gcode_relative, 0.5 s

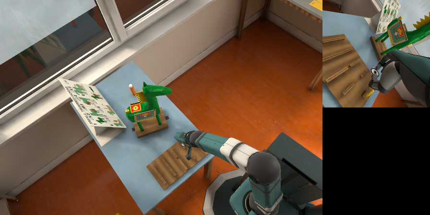R 74 -448 859, -8 9 -99, 12 -99 -10, 8, tips 17 31 107, 18 63 108, 7 44 67. Base. Camera 338 -95 2108, -23 -42 -88, -71 69 -14

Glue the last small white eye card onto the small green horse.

G91 G1 X-6.0 Y-28.8 Z29.5 A-3.5 B11.5 C16.9 S0.0
